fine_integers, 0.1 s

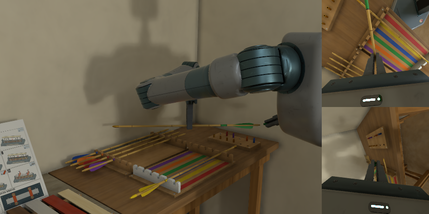R 548 -224 155, 75 42 -51, -62 19 -76, 9. L 669 123 148, -1 0 -100, -94 34 1, 7. Base. Camera -620 804 581, 90 -38 -23, -39 -92 0
54800,-22385,15510,-15211,14794,-3426,859,66918,12329,14784,18028,-25615,-31,748,0,0,0

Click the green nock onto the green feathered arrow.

54552,-21639,15510,-14845,15079,-3192,0,67102,12047,14838,18034,-25638,15,47,1,-6,-4
